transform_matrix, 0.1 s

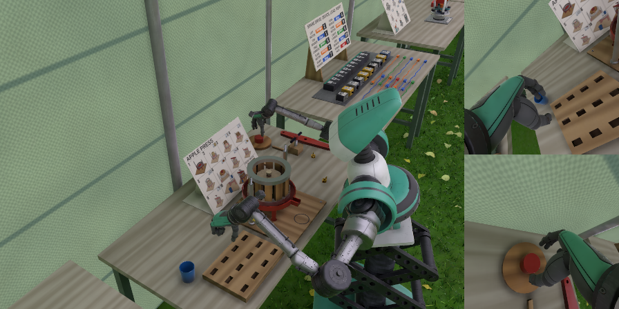R 610 -606 71, 0 0 -100, 61 -79 0, 69, tips 15 5 125, 23 89 126, 6 89 125, -10 40 66, -21 39 60. L 559 334 217, 0 0 -100, -91 42 0, 42, tips 15 -18 124, 24 -75 125, 6 -75 125, -10 -40 66, -21 -39 60. Base. Camera 257 1374 1309, 21 -80 -57, -97 -22 -4
right matrix: 0.790 0.613 -0.003 0.610 0.613 -0.790 0.004 -0.606 0.000 -0.005 -1.000 0.071; gripper: 0.069; thumb: 0.015 0.005 0.125; index: 0.023 0.089 0.126; middle: 0.006 0.089 0.125; ring: -0.010 0.040 0.066; little: -0.021 0.039 0.060
left matrix: -0.422 -0.907 -0.001 0.559 -0.907 0.422 -0.001 0.334 0.001 0.001 -1.000 0.217; gripper: 0.042; thumb: 0.015 -0.018 0.124; index: 0.024 -0.075 0.125; middle: 0.006 -0.075 0.125; ring: -0.010 -0.040 0.066; little: -0.021 -0.039 0.060
base: 0.000 0.000 0.000

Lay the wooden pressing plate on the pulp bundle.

right matrix: 0.790 0.614 -0.003 0.610 0.614 -0.790 0.004 -0.606 0.000 -0.005 -1.000 0.068; thumb: 0.014 0.005 0.124; index: 0.023 0.088 0.126; ring: -0.010 0.040 0.067
left matrix: -0.423 -0.906 -0.001 0.559 -0.906 0.423 0.000 0.334 0.000 0.000 -1.000 0.217; gripper: 0.041; thumb: 0.015 -0.019 0.124
